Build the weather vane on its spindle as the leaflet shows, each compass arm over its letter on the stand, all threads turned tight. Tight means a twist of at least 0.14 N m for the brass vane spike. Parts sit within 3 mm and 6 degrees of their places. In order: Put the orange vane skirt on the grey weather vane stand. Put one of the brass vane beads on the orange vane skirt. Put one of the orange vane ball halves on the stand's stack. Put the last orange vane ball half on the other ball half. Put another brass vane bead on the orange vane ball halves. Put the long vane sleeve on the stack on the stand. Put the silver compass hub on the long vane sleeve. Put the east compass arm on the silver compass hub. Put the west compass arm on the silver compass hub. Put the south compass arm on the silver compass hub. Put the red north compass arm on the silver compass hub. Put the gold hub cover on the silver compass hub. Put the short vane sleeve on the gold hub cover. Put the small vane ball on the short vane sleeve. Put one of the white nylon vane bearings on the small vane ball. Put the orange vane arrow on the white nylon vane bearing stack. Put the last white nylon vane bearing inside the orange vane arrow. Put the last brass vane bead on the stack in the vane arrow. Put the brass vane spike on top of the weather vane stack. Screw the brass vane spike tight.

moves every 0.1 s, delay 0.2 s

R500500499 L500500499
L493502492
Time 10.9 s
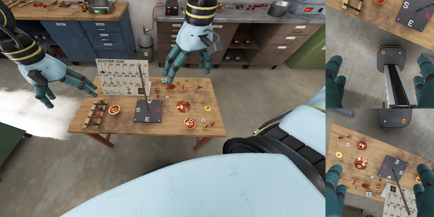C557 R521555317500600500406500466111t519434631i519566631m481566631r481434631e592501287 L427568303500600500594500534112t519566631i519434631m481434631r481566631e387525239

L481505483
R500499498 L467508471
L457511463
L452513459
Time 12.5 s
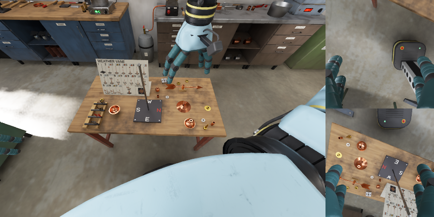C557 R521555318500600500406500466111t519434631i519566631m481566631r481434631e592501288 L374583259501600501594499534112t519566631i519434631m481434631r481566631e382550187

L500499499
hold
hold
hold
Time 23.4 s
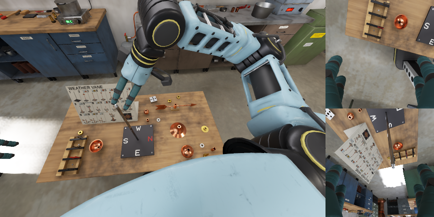C557 R474563306452587512478501402111t519434631i519566631m481566631r481434631e570543320 L372583257500600500594500534112t519566631i519434631m481434631r481566631e383551185

R500500497
hold
hold
hold
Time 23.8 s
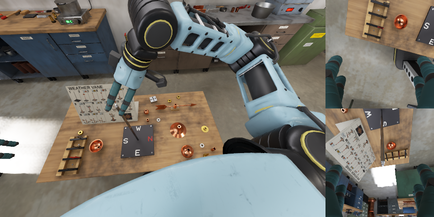C557 R471563302450587507486501401111t519434631i519566631m481566631r481434631e566544320 L372583257500600500594500534112t519566631i519434631m481434631r481566631e383551185

R511494512499503499500t500506500i500494500m500494500r500506500
R522490525499506499500t500512500i500488500m500488500r500512500
R534489537499510499500t500512500i500488500m500488500
R541493541500511499500t500511500i500489500m500489500r500511500
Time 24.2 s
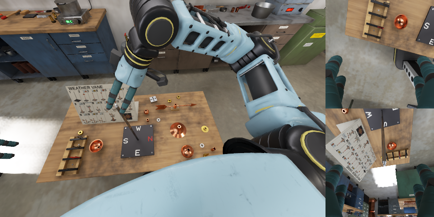C557 R474562306451587508483500401105t519440631i519561631m481561631r481439632e569544320 L372583257500600500594500534112t519566631i519434631m481434631r481566631e383551185

R546504540500512498500t500511500i500489500m500489500r500511500
R548517536500512498500t500511500i500489500m500489500r500511500e544508483
R547531527500511498500t500511500i500489500m500489500r500511500e548511479
R545542518500509498500t500511500i500489500m500489500r500511500
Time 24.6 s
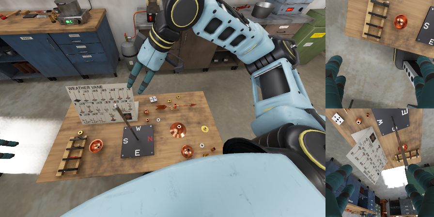C557 R486561319453587513472500404081t519452631i519550631m481550631r481450631e579545317 L372583257500600500594500534112t519566631i519434631m481434631r481566631e382551185

R541551509500507498500t500511500i500489500m500489500r500511500
R536555503500506498500t500511500i500489500m500489500r500511500
R532559498500505498500t500512500i500488500m500488500r500512500
R530560494499504499500t500505500i500489500m500489500r500512500
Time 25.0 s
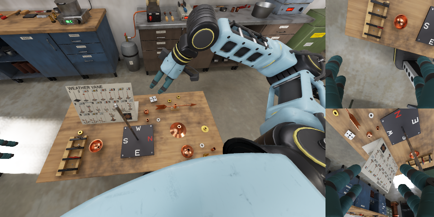C557 R501577326457588518461500408056t519465631i519537632m481537632r481462632e596550308 L372583257500600500594500534112t519566631i519434631m481434631r481566631e382551185

R529560493499504499500t500505500i500495500m500495500r500505500
R529560492i500498499m500498499r500502499
R529560492500503499500t500509498i500490497m500490497r500510497
R528560492500503499500t500502499i500498499m500498499r500502499
